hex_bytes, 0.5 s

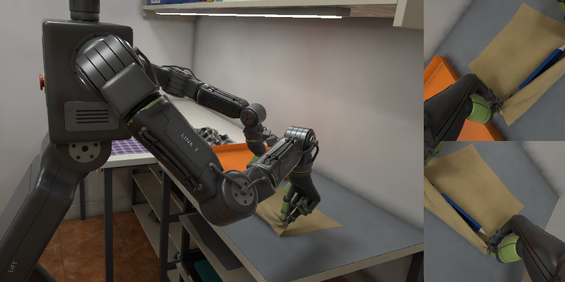R 236 474 858, -35 90 -25, 76 43 48, 0, tips 15 37 125, 24 46 124, 8 48 126, -10 43 56, -22 42 51. L 159 476 1072, -42 90 -11, -87 -43 -23, 0, tips 16 -39 122, 24 -44 123, 6 -41 123, -11 -43 56, -22 -42 51. Base. Camera 1318, 2 30 95, 100 -7 0

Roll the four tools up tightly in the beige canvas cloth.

7CB9317B788C7FF802FFF8008008008008008008008008008008008008008008007CA6CC7C97637FC800FFF800800800800800800800800800800800800800800800800800800
